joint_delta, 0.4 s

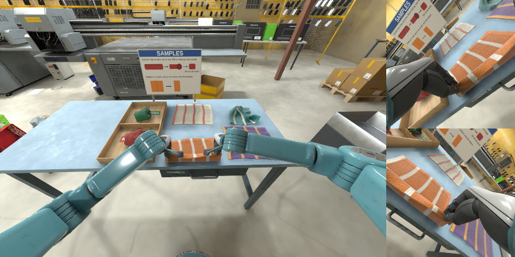R joints 72 34 -84 109 31 -78 76, 518 -112 904, 3 -1 -100, 100 2 3, 0, tips 15 38 125, 22 50 126, 5 50 125. L joints 41 22 -47 111 11 -92 51, 508 114 904, 4 1 -100, -100 -3 -4, 0, tips 17 -35 125, 22 -50 126, 5 -47 125. Torso joints 322. Base. Head 0 42. Camera 147 0 1384, 74 0 -67, 0 -100 0

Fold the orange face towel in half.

R520458498369560561438500t505538479i497475487m500489494 L544468512374539545459500t503460480i496526486m500511494 B500500500 E501499
